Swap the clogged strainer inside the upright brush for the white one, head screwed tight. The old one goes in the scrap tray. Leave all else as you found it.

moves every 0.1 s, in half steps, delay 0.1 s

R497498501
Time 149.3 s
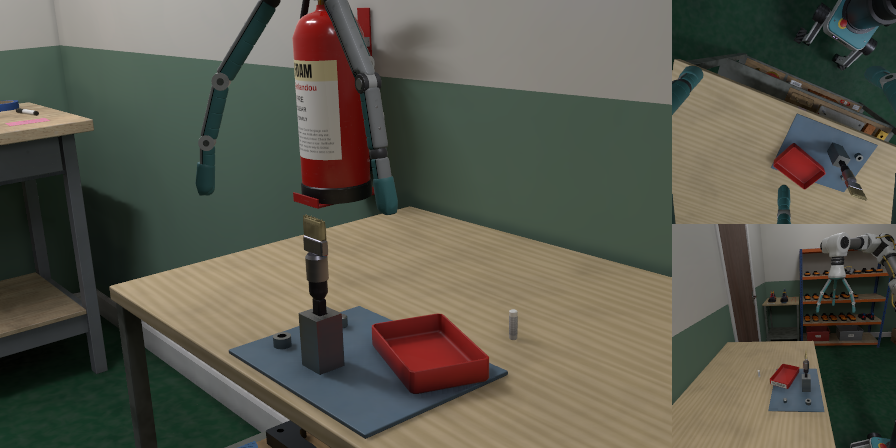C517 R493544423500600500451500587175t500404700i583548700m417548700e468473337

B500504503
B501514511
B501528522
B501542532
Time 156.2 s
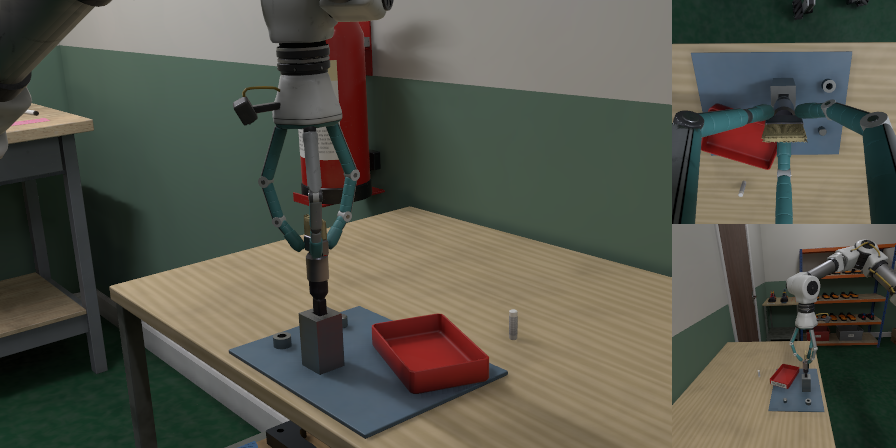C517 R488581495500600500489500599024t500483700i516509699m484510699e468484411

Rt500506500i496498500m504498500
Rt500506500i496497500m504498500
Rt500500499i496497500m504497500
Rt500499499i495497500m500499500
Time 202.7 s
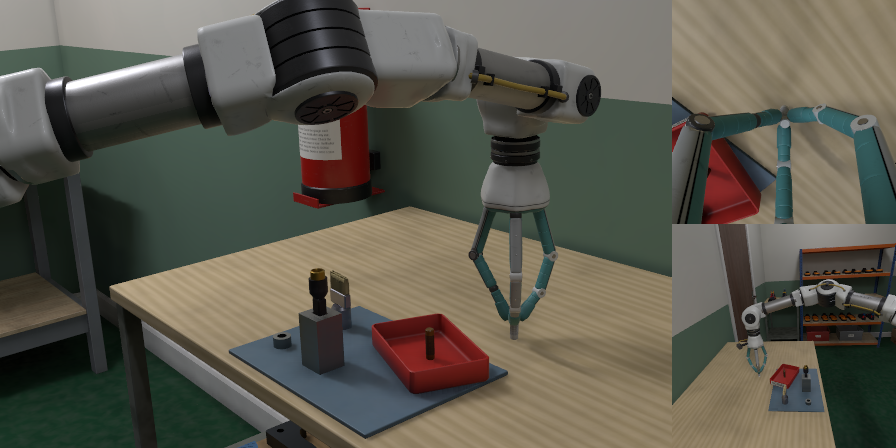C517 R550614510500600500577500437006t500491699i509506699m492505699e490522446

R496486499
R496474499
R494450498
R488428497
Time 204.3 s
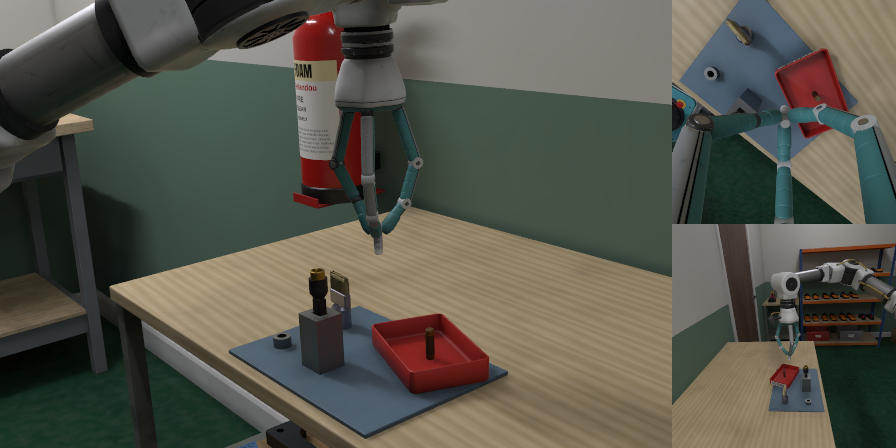C517 R501577498501600500577500437006t500491699i509506699m492505699e479502411

R406480479
R436496485
R467506493
hold
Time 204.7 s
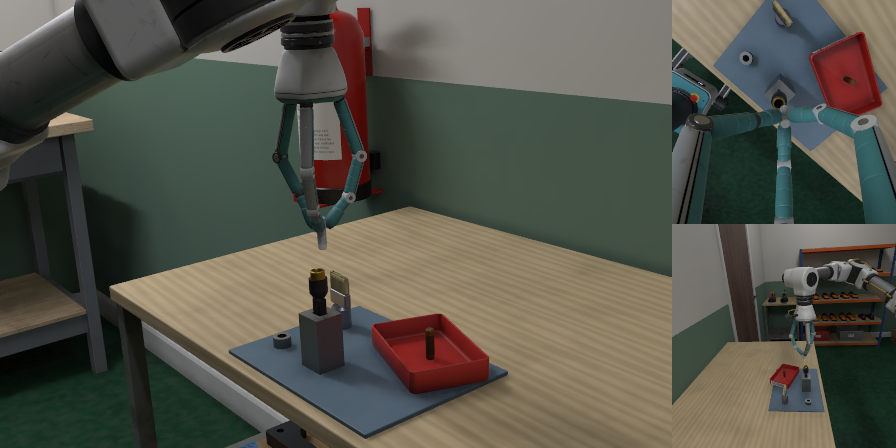C517 R488575495500600500577500437006t500491699i509506699m492505699e477502407

hold
hold
hold
hold
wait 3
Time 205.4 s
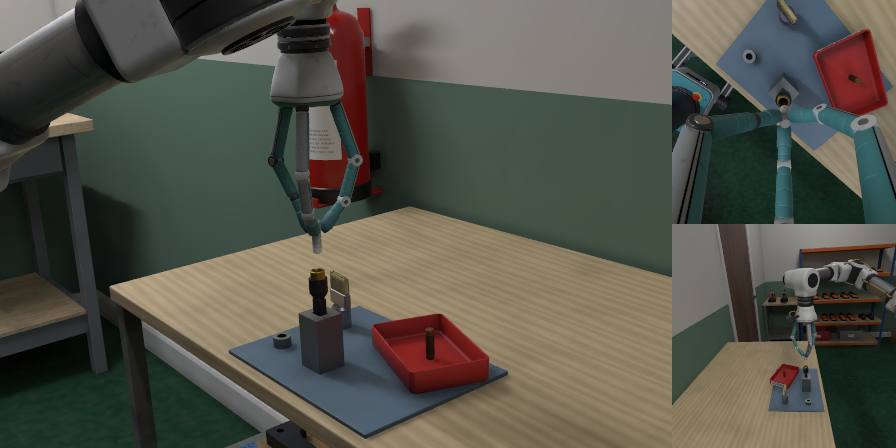C517 R488576495500600500577500437006t500491699i509506699m492505699e477502407

R496512502
R495526504
R495534504
R496530502
R496526499
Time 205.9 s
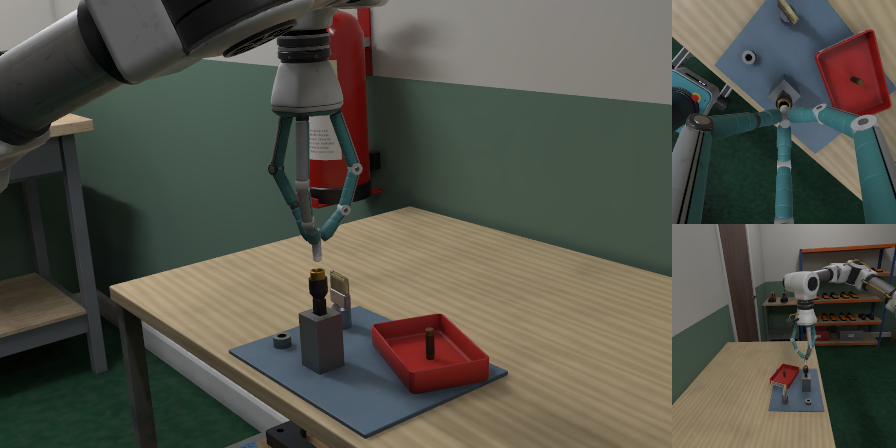C517 R488580496500600500577500437006t500491699i509506699m492505699e478503408

R496526499
R496528499
R497530501
R497520501
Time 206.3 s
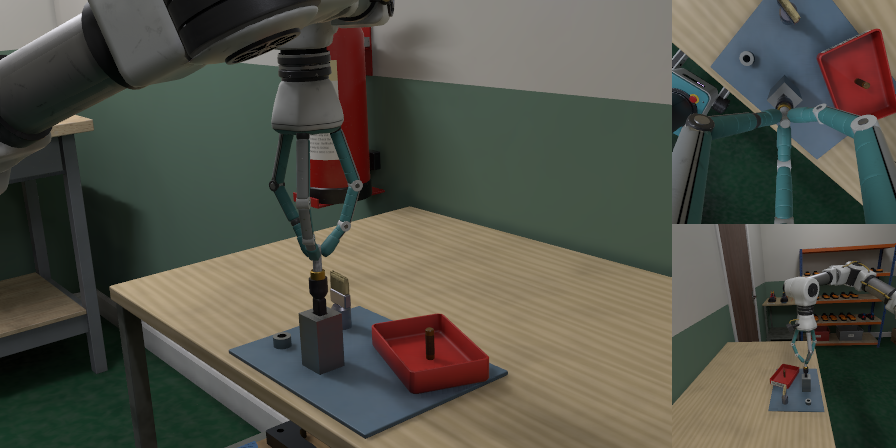C517 R488585496500600500577500437006t500491699i509506699m492505699e479504408

R497510501
hold
hold
hold
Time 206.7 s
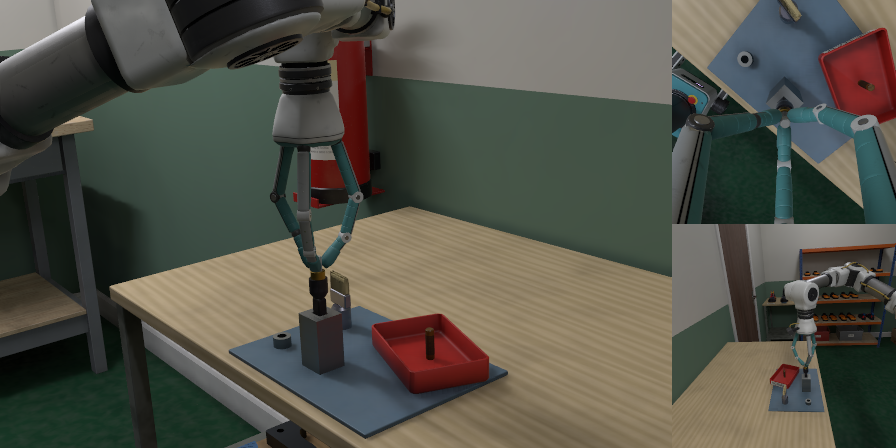C517 R488587496500600500577500437006t500491699i509506699m492505699e479505408

Rt500503499i496498498m505498498
Rt500501500i500500501m500500501
Rt500499500i501500500m499500500
Rt500498500i501501500m498500500
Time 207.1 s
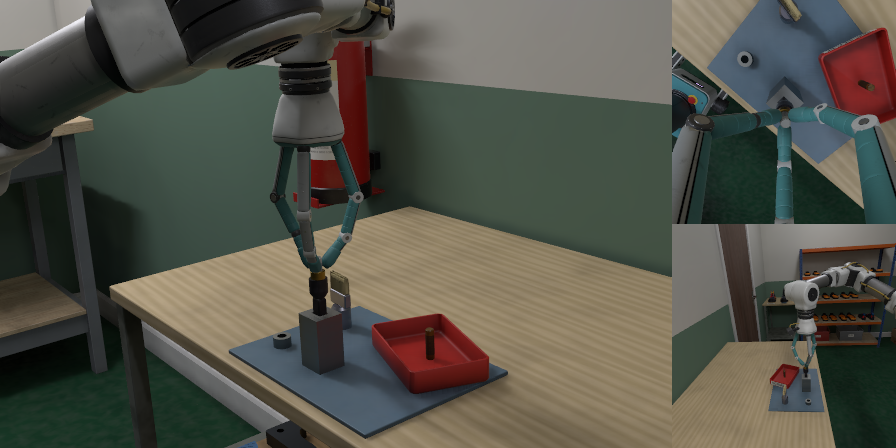C517 R488587496500600500577500437009t500490699i510506700m491506700e479505408

Rt500497500i501501499m498501499
Rt500497500i502501500m498501500
Rt500494500i505503500m494503500
Rt500494500i504502500m495503500
